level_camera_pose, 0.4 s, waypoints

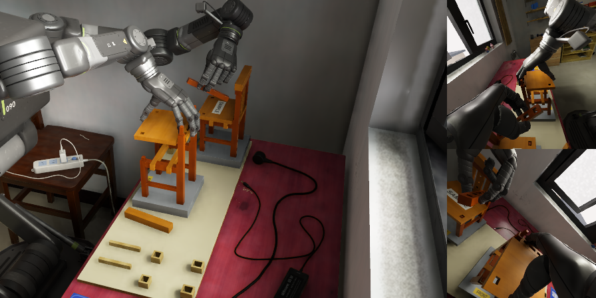R -100 614 992, -4 100 -6, 98 2 -21, 96, tips 15 -26 117, 20 111 120, 4 110 123, -13 110 120, -36 87 109. L -26 574 1136, -43 89 -15, -12 11 99, 13, tips 14 -26 125, 24 -53 124, 5 -53 124, -10 -42 57, -20 -35 60. Base. Camera 841, 3 57 82, 100 -5 0
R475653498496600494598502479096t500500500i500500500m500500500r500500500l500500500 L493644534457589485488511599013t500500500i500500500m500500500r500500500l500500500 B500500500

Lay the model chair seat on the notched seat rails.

R475655498495600494598504479096t495510504i501492502m500492501r501493502l501497501 L494644534457589485488511599000t502483496i498508497m501509496l501500500
